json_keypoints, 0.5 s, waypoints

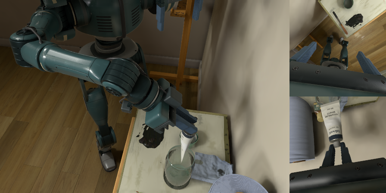R 679 -67 281, 42 63 -65, -84 55 0, 17. L 412 63 378, 0 0 -100, 0 -100 0, 110. Camera 942 -336 766, -60 33 -73, 48 88 1
{"right": {"points": [628.4, -143.1, 359.5, 693.8, -77.4, 281.2, 663.3, -57.2, 281.1]}, "left": {"points": [412.3, 62.8, 498.0, 412.4, -2.4, 378.1, 412.2, 127.6, 377.9]}}

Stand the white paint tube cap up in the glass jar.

{"right": {"points": [628.3, -138.8, 280.1, 692.3, -70.5, 203.5, 667.0, -53.8, 203.2]}, "left": {"points": [412.0, 62.8, 498.1, 412.2, -2.4, 378.2, 411.9, 127.6, 378.0]}}
